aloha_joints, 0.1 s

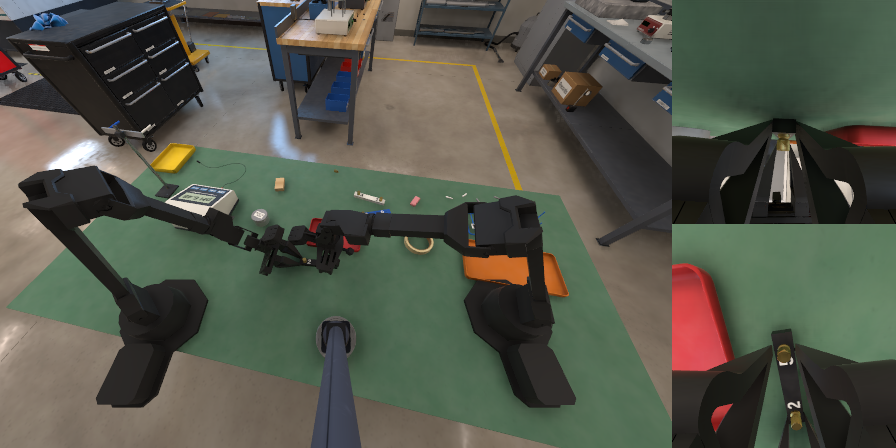R joints 73 36 74 0 71 -6, 211 11 883, 0 -1 -100, -98 20 0, 21. L joints 45 15 140 109 44 -152, 223 116 865, -11 -82 -56, 99 -13 0, 19. Head 0 55. Camera -88 0 1508, 57 0 -82, 0 -100 0
[0.791, 0.270, 2.442, 1.907, 0.766, -2.653, 0.29, 1.268, 0.622, 1.288, -0.005, 1.241, -0.097, 0.31, 0.000, 0.960]

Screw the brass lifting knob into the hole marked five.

[0.791, 0.270, 2.442, 1.907, 0.766, -2.653, 0.14, 1.268, 0.622, 1.288, -0.005, 1.245, -0.549, 0.31, -0.001, 0.960]
